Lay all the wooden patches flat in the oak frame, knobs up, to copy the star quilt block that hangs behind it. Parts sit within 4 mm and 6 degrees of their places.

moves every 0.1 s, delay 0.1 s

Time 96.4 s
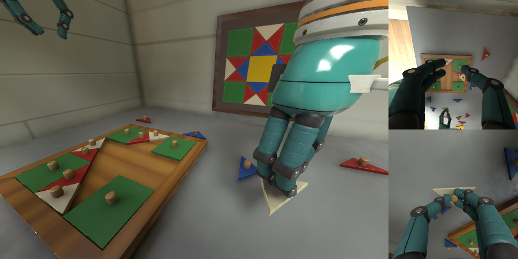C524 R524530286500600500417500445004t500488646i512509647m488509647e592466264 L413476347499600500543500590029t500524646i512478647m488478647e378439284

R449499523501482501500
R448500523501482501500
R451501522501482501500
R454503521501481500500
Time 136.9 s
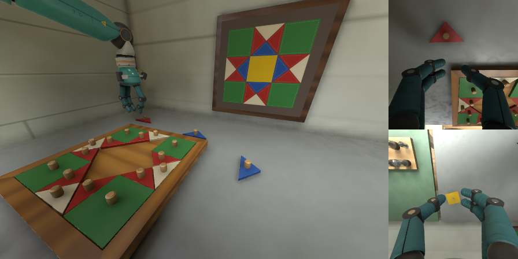C524 R638475236501600500408501539029t500477646i512523647m488522647e622438167 L444534379500600500588500453029t500524646i512477646m488478646e406457317

L501508534501502500500
L500506519
hold
L500500501
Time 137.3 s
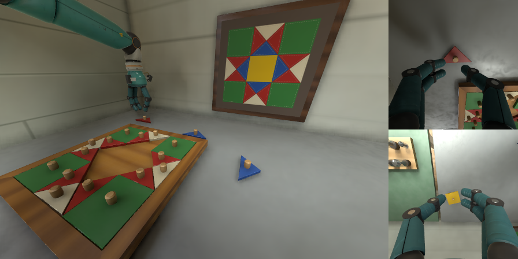C524 R638475237501600500408501539029t500477646i512523647m488522647e622438167 L444536388500600500587499451029t500524646i512477646m488478646e414462321

hold
L501502500500499500500t500496500i500503500m500504500
L504511501500494500500t500495500i500504500
L508520501500490500500t500495500m500504500
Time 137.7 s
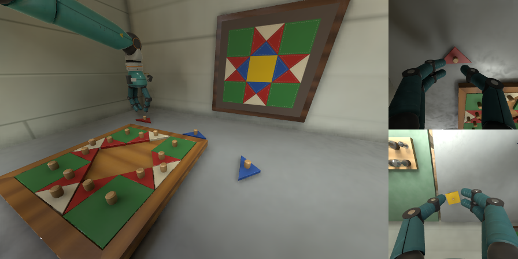C524 R638475237501600500408500539029t500477646i512523647m488522647e622438167 L445538389501600500589500454024t500521646i512479646m488480646e415463322

L506522500500493500500t500495500i500504500m500504500
L502517500t500495500i500504500m500504500
L500509500t500495500i500504500m500504500
Lt500495500i500504500m500504500
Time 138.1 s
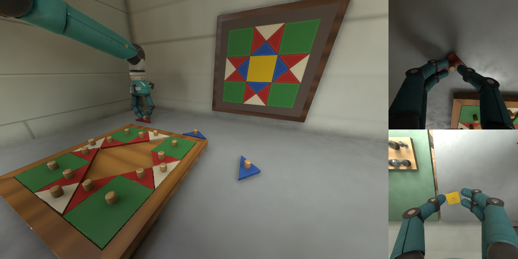C524 R638475237501600500408500539029t500477646i512523647m488522647e622438167 L447546389500600500592500460013t500515646i512484646m488485646e417466322

Lt500495500i500504500m500504500
Lt500495500i500504500m500504500
Lt500495500i500504500m500502500
Lt500501500i500504500m500499500
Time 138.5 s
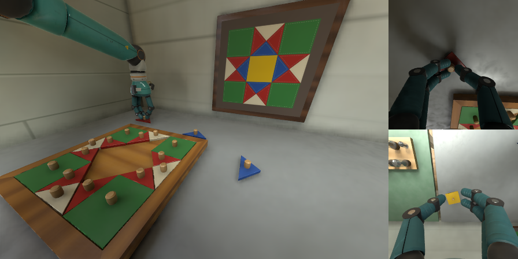C524 R638475236501600500408500539029t500477646i512523647m488522647e622438167 L447546389500600500592500460005t500510646i512488647m488488647e417466322

Lt500497498i500501499m500503499
L500499500t500496498
L500491500t500495498i500501499m500504499
L501481499500498500500
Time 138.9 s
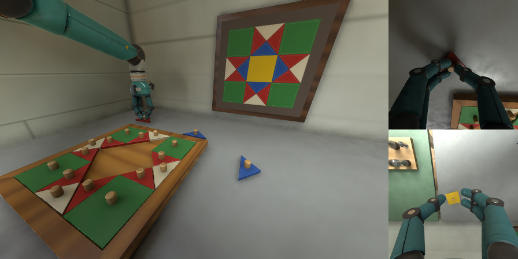C524 R638475237500600500408500539029t500477646i512523647m488522647e622438167 L447544389500600500592500460005t500509645i512488646m488488647e416465322

L504475492500487500500e492481496
L508474484500476500500i500503499
L513477474500471500500
L517483465499471500500
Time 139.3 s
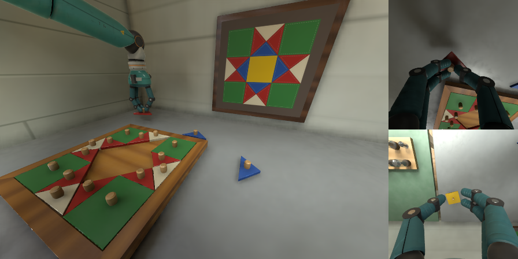C524 R638476236500600500408500539029t500477646i512523647m488522647e622438167 L450534382500600501599500488004t500509645i512488646m488488647e411457320

L520490459500471500500
L522497456500470500500
L522501454499470499500
L523501455499470499500
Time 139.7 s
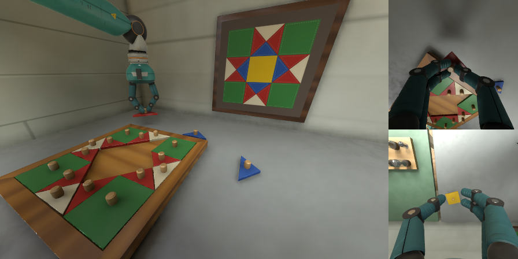C524 R638476236500600500408500539029t500477646i512523647m488522647e622438167 L459531363500600501595500531004t500509645i512488646m488488647e404452315

L523500455499470499500
L523500454499470500500e499492498
L522502456499470500500
L521505460500470500500
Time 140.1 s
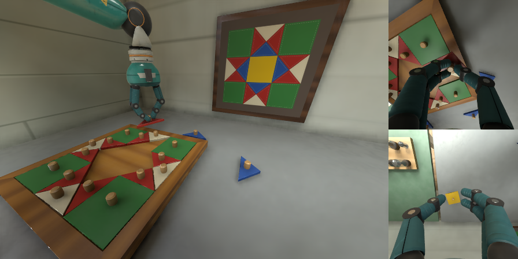C524 R638476236501600500408500539029t500477646i512523647m488522647e621438167 L469532344500600501572499569004t500509645i512488646m488488647e403450314

L517509466499470500500
L513509474499472499500
L507506485500482499500
hold
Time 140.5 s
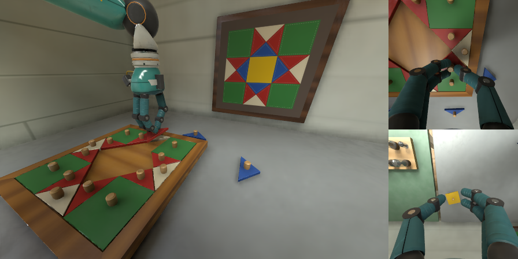C524 R638476236500600500408500539029t500477646i512523647m488522647e622438167 L474535332500600501542499591004t500509645i512488646m488488647e405451315

L500500499499499500500
hold
hold
L500509501500502500500
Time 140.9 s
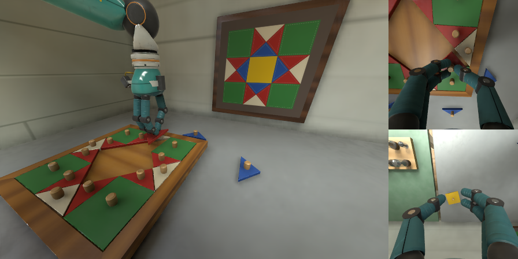C524 R638476236501600500408500539029t500477646i512523647m488522647e622438167 L474535332500600500541500591004t500509645i512488646m488488647e405452315

L499517501500504500500
L499517500
L500513500
L503508502
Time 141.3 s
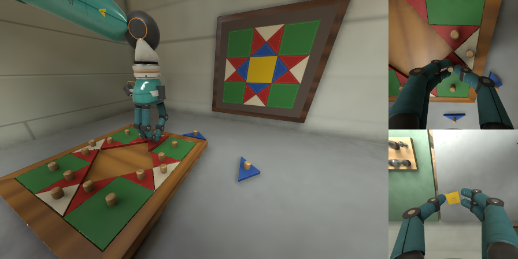C524 R638476236501600500408500539029t500477646i512523647m488522647e622438167 L474542332500600500544500590004t500509645i512488646m488488647e406455317

L505505503e507501504
L504502502e506499503
hold
hold
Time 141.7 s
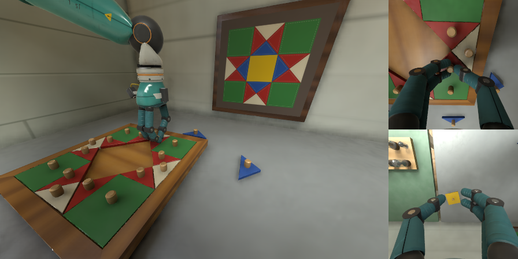C524 R638475237501600500408501539029t500477646i512523647m488522647e622438167 L476542333500600500544500590003t500509645i512488646m488489646e408454318

hold
Lt500498500i500502500m500502499
L500499500t500499500i500501500m500501500
Lt500501500i500499500m500499500
Lt500502500i500498500m500498500
L500499500t500503500i500496500m500496500
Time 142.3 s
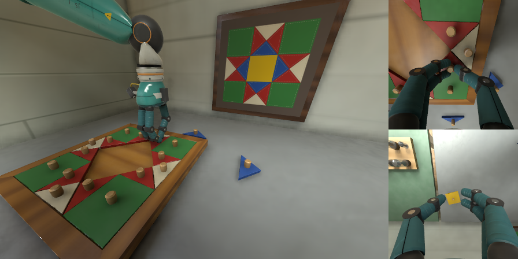C524 R638475237501600500408500539029t500477646i512523647m488522647e622438167 L476542333500600500544500590005t500510646i512487646m488488647e408454318

L500496500t500504500i500495500m500495500
L500487500t500512500i500489500m500490500
L502480501i500493500m500492500
L513481507500499500500i500496500m500495500
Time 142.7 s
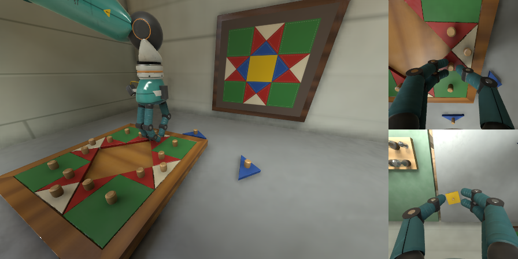C524 R638475237500600500408500539029t500477646i512523647m488522647e622438167 L476538333500600500544500590021t500518646i512479647m488481647e407452317

L525487515500498500500
L534493521500498500500
L538498523500498500500
L539501523500498500500e541505514
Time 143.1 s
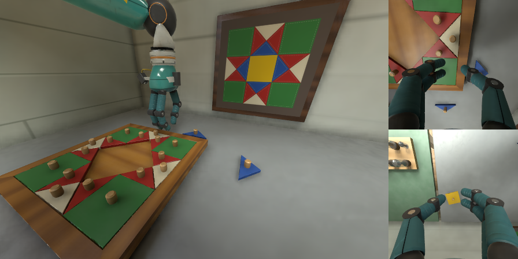C524 R638475237501600500408501539029t500477646i512523647m488522647e622438167 L487533340500600500542500591029t500523646i512477647m488478647e419453322

L538503523501498500500
L534506521501497500500
L528508517
L516506509
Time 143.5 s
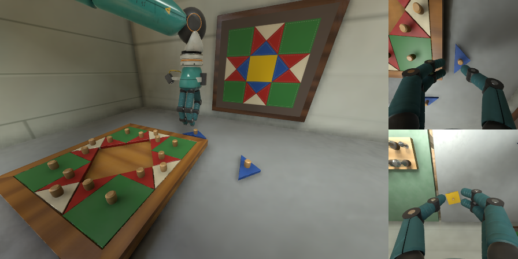C524 R638475237501600500408501539029t500477646i512523647m488522647e622438167 L503535349500600500538500592029t500523646i512477647m488478647e435456327

hold
hold
L499500500500499500500
hold
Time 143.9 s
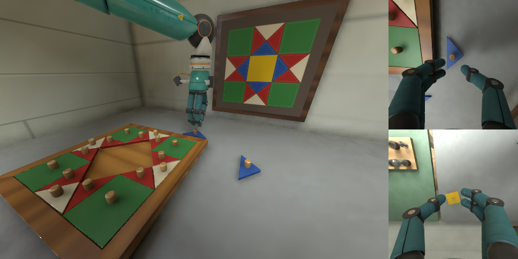C524 R638475237501600500408501539029t500477646i512523647m488522647e622438167 L505536351500600500538500592029t500523646i512477647m488478647e437457327

hold
L495512503t500495500i500504500m500505500
L491522505t500494500i500505500
L493523504t500494500i500505500m500505500
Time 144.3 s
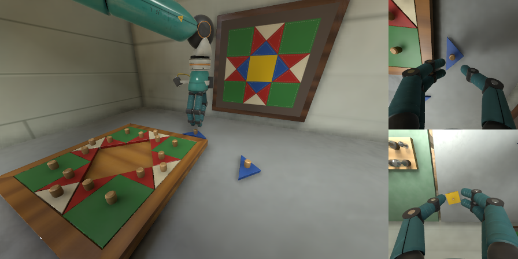C524 R638475237500600500408500539029t500477646i512523647m488522647e622438167 L504540352499600500538500593024t500521646i512479647m488480647e436460327

L498516502t500494500i500505500m500505500
L500509500t500494500i500505500m500505500
Lt500494500i500505500m500505500
Lt500494500i500505500m500506500
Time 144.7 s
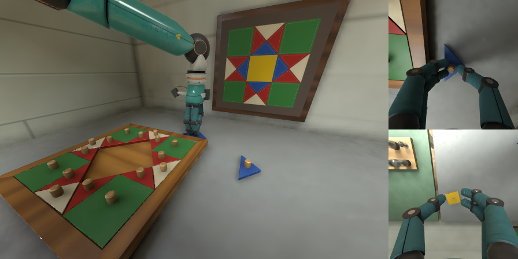C524 R638475237500600500408500539029t500477646i512523647m488522647e622438167 L503545352500600500538500593011t500513646i512485647m488486647e436462327

Lt500494500i500505500m500506500
Lt500499500i500505500m500501500
Lt500497498i500502499m500502498
Lt500496497m500503498
